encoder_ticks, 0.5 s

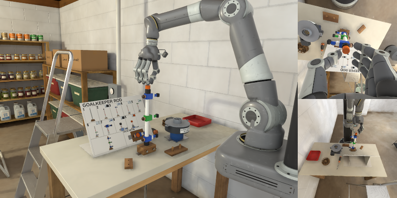R joints 22 17 21 83 -30 94 -116, 612 -37 404, 6 7 -100, 7 99 7, 33, tips 0 -29 176, 30 26 178, 0 27 178, -30 27 178. Torso joints 712. Base. Camera -67 818 546, 60 -77 -22, -78 -62 2
2298,2238,2282,2989,1707,3115,729,33,0,-29,176,30,26,178,0,27,178,-30,27,178,712,0,0,2048

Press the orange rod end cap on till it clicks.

2301,2240,2283,2984,1711,3122,720,24,0,-24,176,30,22,178,0,23,178,-30,23,178,712,0,0,2048
